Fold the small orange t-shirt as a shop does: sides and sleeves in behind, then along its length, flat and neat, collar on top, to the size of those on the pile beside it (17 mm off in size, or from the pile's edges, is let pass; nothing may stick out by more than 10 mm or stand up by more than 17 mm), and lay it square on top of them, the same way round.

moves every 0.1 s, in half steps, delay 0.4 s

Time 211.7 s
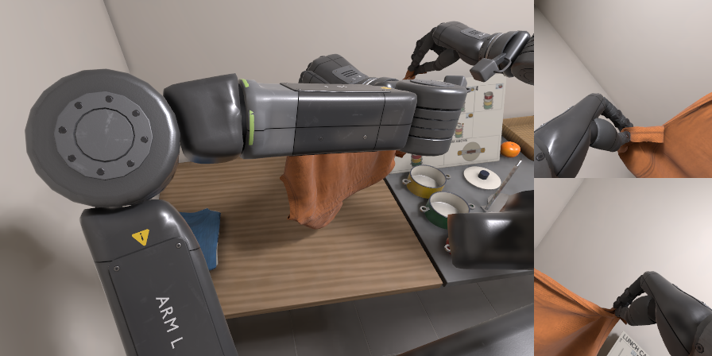C544 R577572411469578555463437568000t514539625i524547625m506552626r490543556l478542551e665576330 L519567370468578555539563433000t514464625i525453625m507450626r490457556l478459551e469535300

hold
hold
hold
hold
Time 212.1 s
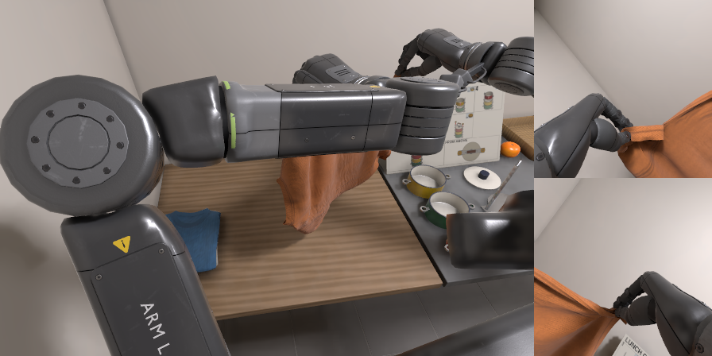C544 R572575414470576558465435567000t514539625i524547625m506552626r490543556l478542551e662576334 L517566368470579554538561431000t514464625i525453625m507450626r490457556l478459551e466535299

hold
hold
L498498497
hold
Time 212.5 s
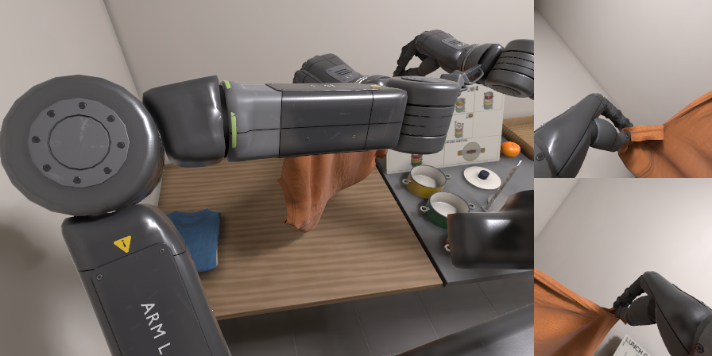C544 R572575414470576558465435567000t514539625i524547625m506552626r490543556l478542551e662576334 L517566368470579554538561431000t514464625i525453625m507450626r490457556l478459551e466535299

hold
hold
hold
hold
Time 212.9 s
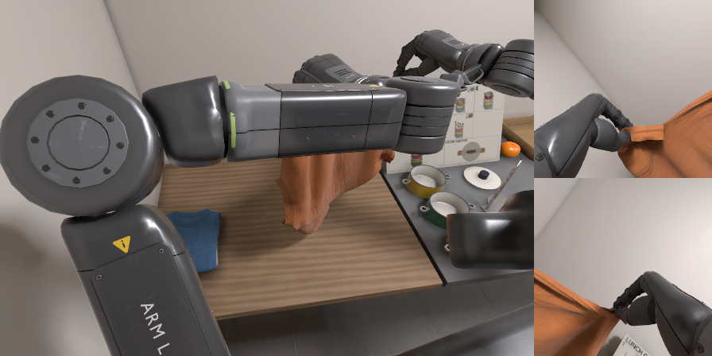C544 R572575414470576558465435567000t514539625i524547625m506552626r490543556l478542551e662576334 L517566368470579554538561431000t514464625i525453625m507450626r490457556l478459551e466535299

hold
hold
hold
hold
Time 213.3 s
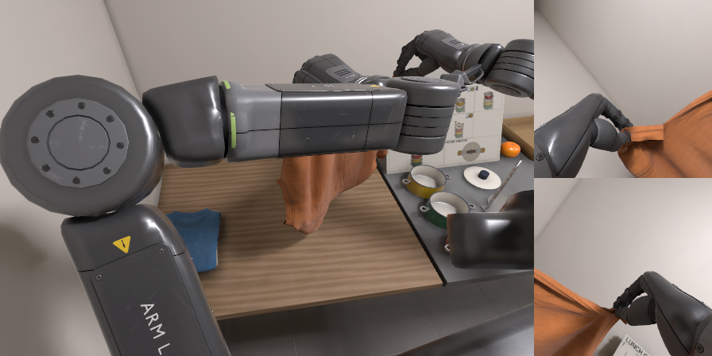C544 R572575414470576558465435567000t514539625i524547625m506552626r490543556l478542551e662576334 L517566368470579554538561431000t514464625i525453625m507450626r490457556l478459551e466535299

hold
hold
hold
hold
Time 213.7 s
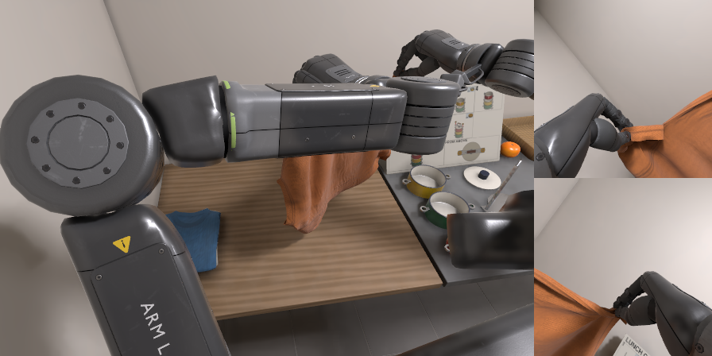C544 R572575414470576558465435567000t514539625i524547625m506552626r490543556l478542551e662576334 L517566368470579554538561431000t514464625i525453625m507450626r490457556l478459551e466535299

B499498501
B497494505
B494487510
B491480515
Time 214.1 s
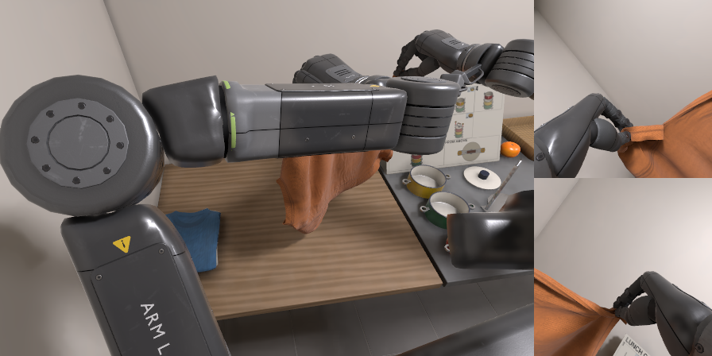C544 R572575414470576558465435567000t514539625i524547625m506552626r490543556l478542551e662576334 L517566368470579554538561431000t514464625i525453625m507450626r490457556l478459551e466535299

B488473519
B485467524
B483461528
B481456531
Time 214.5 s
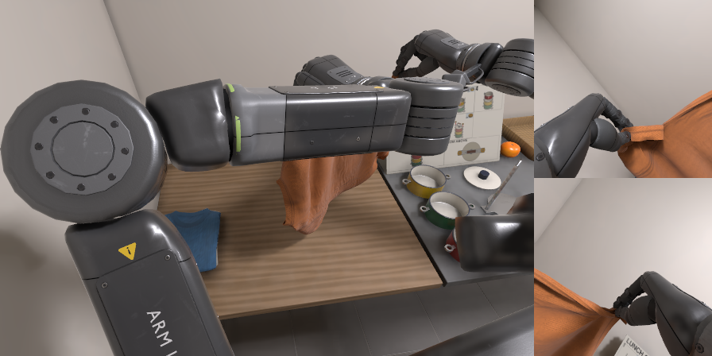C544 R571575414469576558464435567000t514539625i524547624m506552626r490543556l478542551e663576335 L518566367469579553540561431000t514464625i525453625m507450626r490457556l478459551e468535297

B479451535
B477447538
B476444541
B474440544
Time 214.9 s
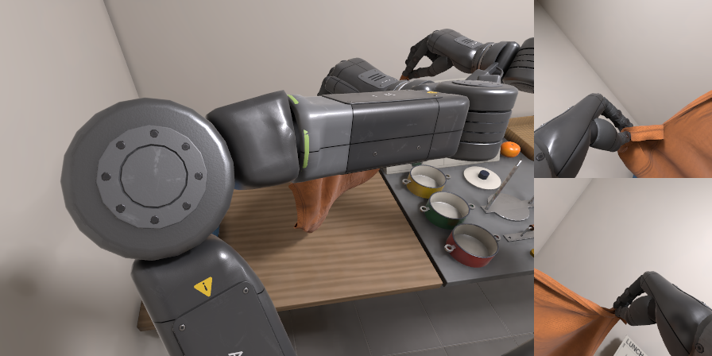C544 R577575413465576555459435564000t514539625i524546624m506552626r490543556l478542551e673576341 L527566362466579551544561435000t514464625i525453625m507450626r490457556l478459551e480535290

B473437546
B473436546
B473435546
B473435547
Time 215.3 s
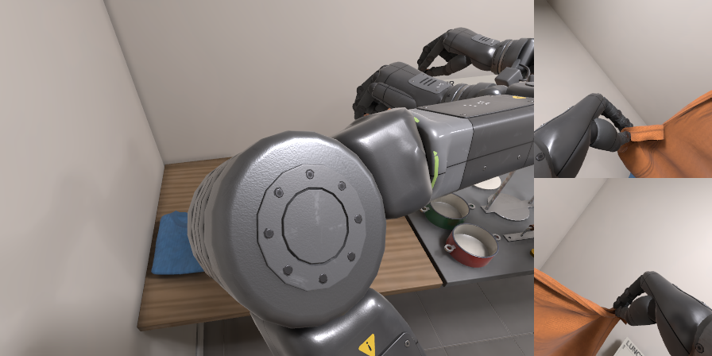C544 R584575413459576551452435559000t514539625i524546624m506552626r490543556l478542551e687576352 L540566357460579546551561440000t514464625i525453625m507450626r490457556l478459551e501535281

B473436546
B473437546
B474439544
B476443541
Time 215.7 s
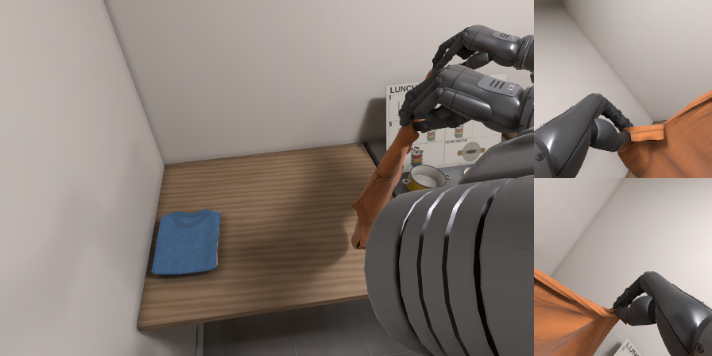C544 R593575414452576545445435552000t514539625i524546624m506552626r490543556l478542551e702576367 L556566353454579541559561448000t514464625i525453625m507450626r490457556l478459551e528535272

B477446539
B478450537
B480455533
B483460529
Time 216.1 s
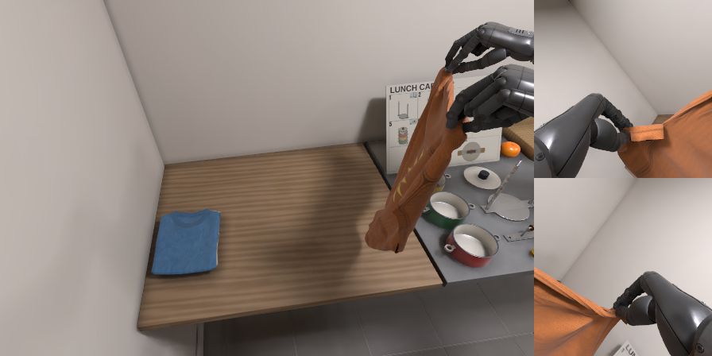C544 R601575416447576538439434544000t513540625i523546624m506552626r490543556l478542551e715576385 L573566351449579534565561456000t514464625i525453625m507450627r490457556l478459551e555535266

B485465525
B487472521
B490478516
B493485512
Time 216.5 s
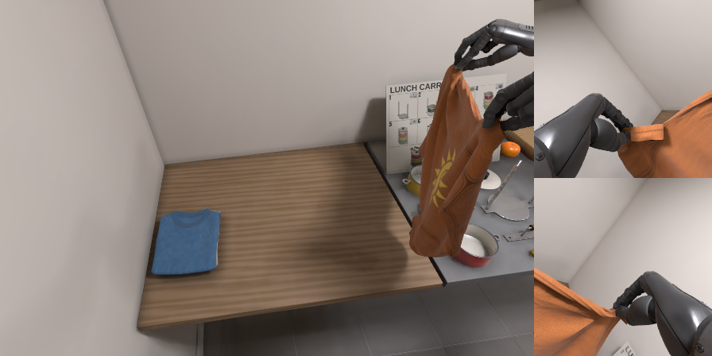C544 R606575419443576533434435538000t513540625i523545624m506552626r490543556l478542551e724576400 L585566351446579529570561463000t514464625i525453625m507450627r490457556l478459551e577535265

B496492506
hold
hold
hold
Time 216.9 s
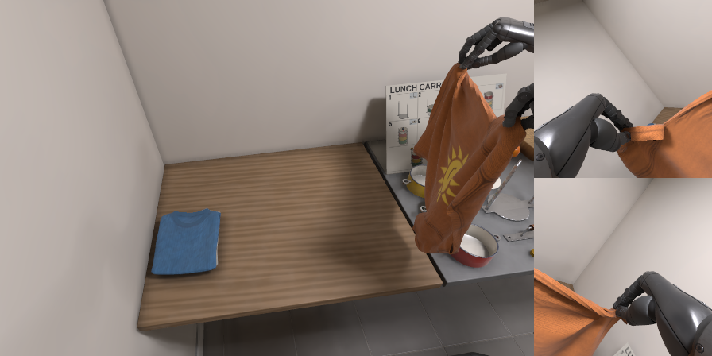C544 R609575420441576529432434534000t513540625i523545624m506552626r490543556l478542551e728576409 L592566351444579526572561467000t514464625i525453625m507450627r490457556l478459551e591535265

hold
hold
hold
hold
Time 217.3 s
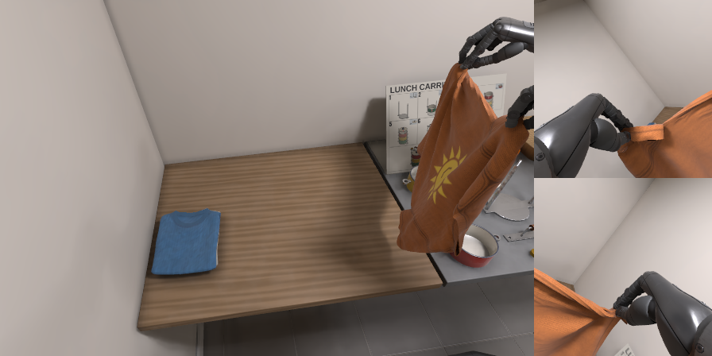C544 R609575420441576529432435533000t513540625i523545624m506552626r490543556l478542551e729576411 L592566351444579525572561467000t514464625i525453625m507450627r490457556l478459551e593535265

hold
hold
hold
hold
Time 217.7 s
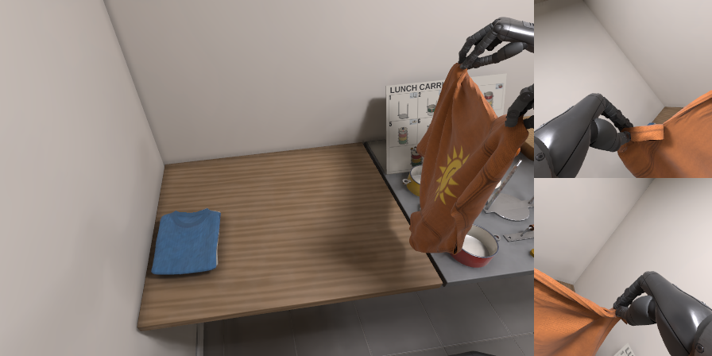C544 R609575421441576529432435533000t513540625i523545624m506552626r490543556l478542551e729576410 L593566351444579525572561467000t514464625i525453625m507450627r490457556l478459551e593535265

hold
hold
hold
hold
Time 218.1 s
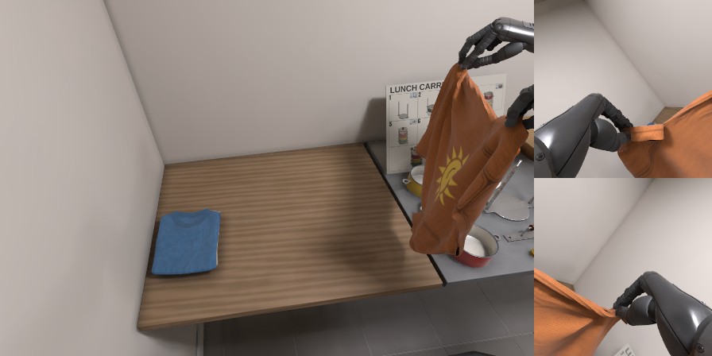C544 R609575420441576529432435533000t513540625i523545624m506552626r490543556l478542551e729576410 L592566351444579525572561467000t514464625i525453625m507450627r490457556l478459551e593535265

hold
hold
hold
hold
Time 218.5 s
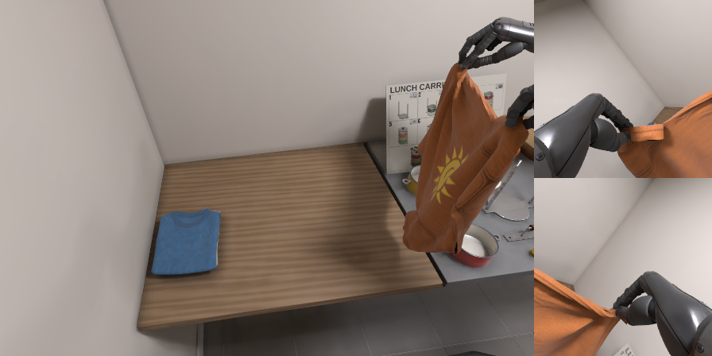C544 R609575420441576529432435533000t513540625i523545624m506552626r490543556l478542551e729576410 L593566351444579525572561467000t514464625i525453625m507450627r490457556l478459551e593535265

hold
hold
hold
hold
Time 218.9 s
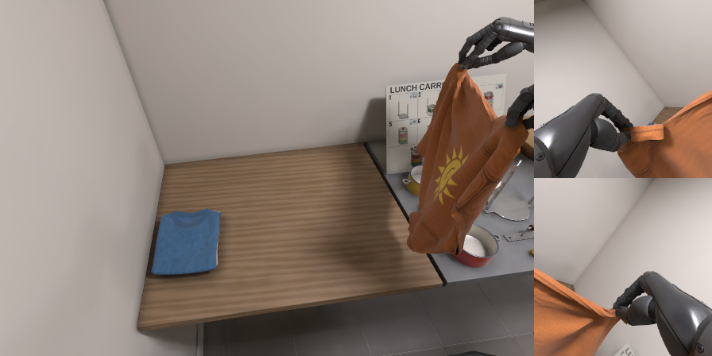C544 R609575420441576529432435533000t513540625i523545624m506552626r490543556l478542551e729576410 L593566351444579525572561467000t514464625i525453625m507450627r490457556l478459551e593535265

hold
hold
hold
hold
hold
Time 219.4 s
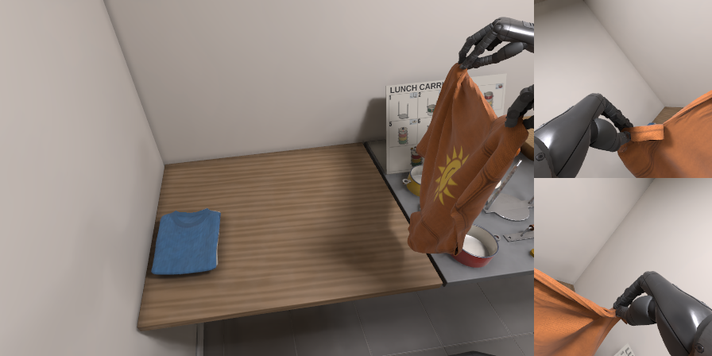C544 R609575420441576529432435533000t513540625i523545624m506552626r490543556l478542551e729576410 L593566351444579525572561467000t514464625i525453625m507450627r490457556l478459551e593535265

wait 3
R498508497 L498510497
R496520498499498498500 L496520498499498498500
R491532501498498497500 L490532499498498497500
R486536504498498497500 L487536501500496496500
R479538504498498497500 L478538502500498496500
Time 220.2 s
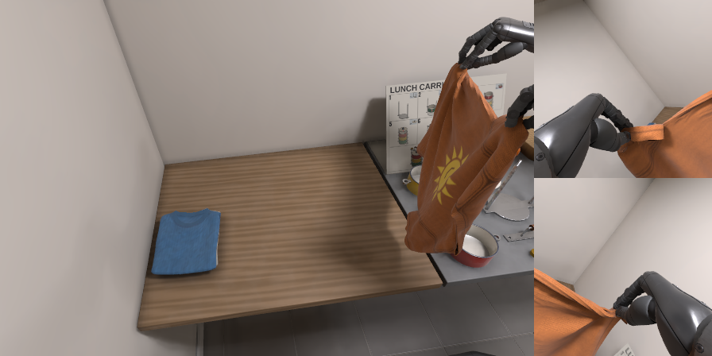C544 R609575420441576529432435533000t513540625i523545624m506552626r490543556l478542551e729576410 L593566351444579525572561467000t514464625i525453625m507450627r490457556l478459551e593535265

R472536503500498496500 L472534503500498496500
R459532506500500496500 L458530507497500495500
R445528510500500496500 L445528510497500495500e478520495
R433528513497500495500 L433528513497500495500e476524491
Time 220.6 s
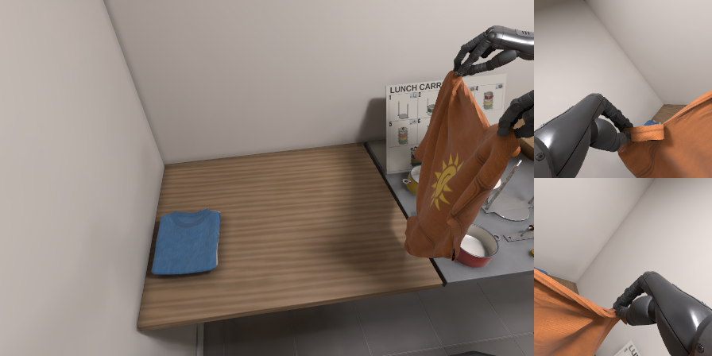C544 R608580421442577527431436533000t513540625i523545624m506552626r490543556l478542551e728578411 L591571351445580524573560468000t514464625i525453625m507450627r490457556l478459551e591537267

R428528514 L428528514500500496500e475526490
R427528515498500497500 L425530516500500496500e472532494
R425528516500500496500 L425528516500500496500e474530492
R425530516500500496500 L426530513e476530496
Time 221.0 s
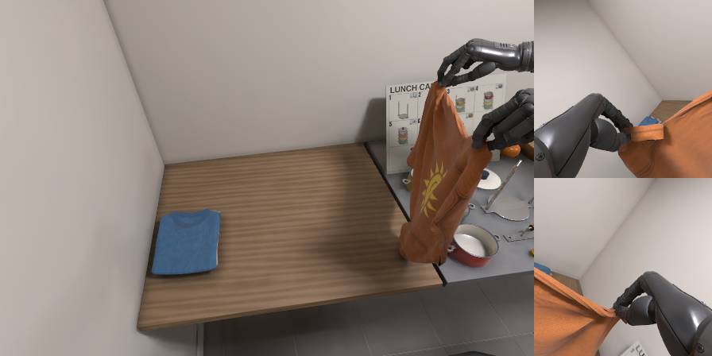C544 R601587423444579526429438534000t513540625i523545624m506552626r490543556l478542551e722578412 L584578353448582522575557467000t514464625i525453625m507450627r490457556l478459551e587541267

R427534515498500497500 L428534514498500497500
R430536515498500497500e428500490 L428536514498500497500
R431538514 L431540514500500496500
R435538512501500497500 L435540512500500496500
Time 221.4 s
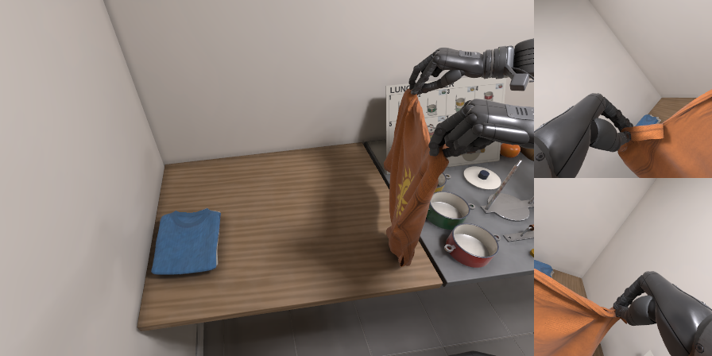C544 R586593426447581525427441535000t513540625i523545624m506552626r490543556l478542551e708577412 L570584357450584521577554467000t514464625i525453625m507450627r490457556l478459551e582547265

R439542512498500497500 L438544510
R444542511 L443542510499500498500
R448540511499500498500 L447542509499500498500
R451540509501500497500 L451540509500500496500e492526510
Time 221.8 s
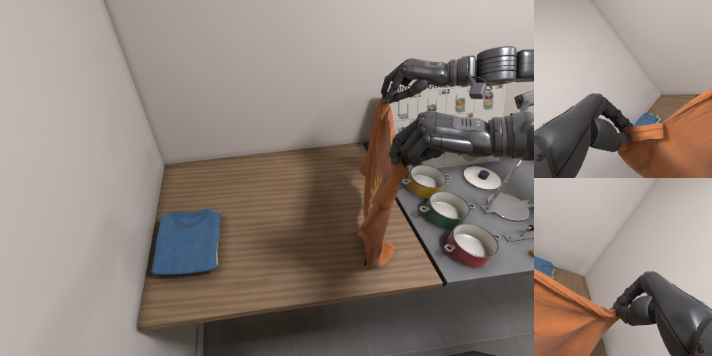C544 R572601429449583524425444535000t513540625i523545624m506552626r490543556l478542551e694578411 L556591360453586520579552466000t514464625i525453625m507450627r490457556l478459551e578553265

R456536508501502497500 L456536508
R462532507501502497500 L464534506
R468530506499500498500 L468530506499500498500
R474524504 L474526504
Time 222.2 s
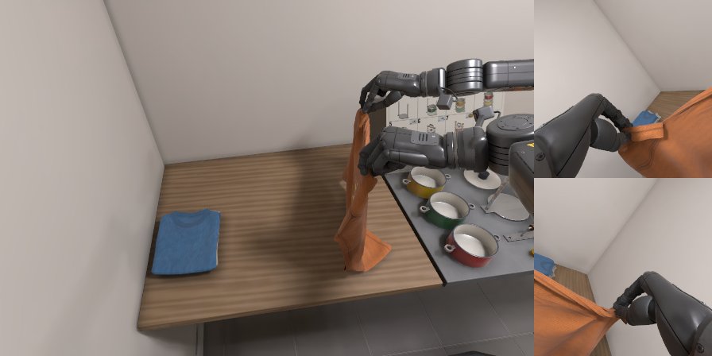C544 R561609432451584522424446536000t513540625i523545624m506552626r490543556l478542551e682581408 L545600362454587519580549466000t514464625i525453625m507450627r490457556l478459551e575560266

R480522503 L480520503
R488512500 L489512502
hold
hold
